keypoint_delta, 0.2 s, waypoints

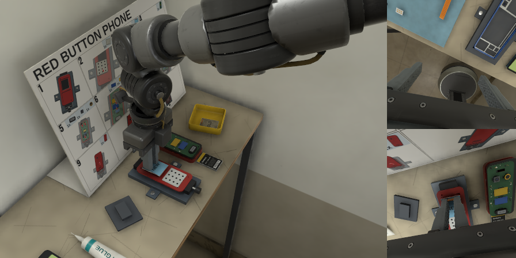R -70 609 537, 0 100 -2, 49 2 87, 11. L -183 537 33, 0 100 0, 26 0 96, 110. Base. Camera 654, 3 69 73, 100 -4 0

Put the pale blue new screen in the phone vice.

R499506501504500503499500494 L500500500 B500500500
